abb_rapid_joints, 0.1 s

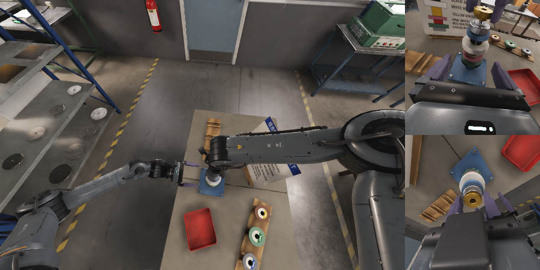R joints 104 6 -122 108 -57 5 -56, 384 -15 214, 0 0 -100, -91 42 0, 50. L joints 19 52 -57 101 -29 21 -153, 377 76 138, 12 -93 -34, -99 -13 0, 94. Torso joints 563. Base. Camera 225 12 858, 48 9 -87, 19 -98 0
T_ROB_R: MoveAbsJ [104.2,6.3,-122.3,108.2,-56.6,4.5,-55.9], vmax, fine, tool0;
T_ROB_R: g_MoveTo 49.8;
T_ROB_L: MoveAbsJ [18.9,51.7,-57.4,101.2,-29.4,20.6,-153.2], vmax, fine, tool0;
T_ROB_L: g_MoveTo 94.0;
Set_torso [562.7];
Set_base [0.0,0.0,0.0];

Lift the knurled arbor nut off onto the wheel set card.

T_ROB_R: MoveAbsJ [100.7,8.3,-118.3,107.6,-61.3,2.4,-28.2], vmax, fine, tool0;
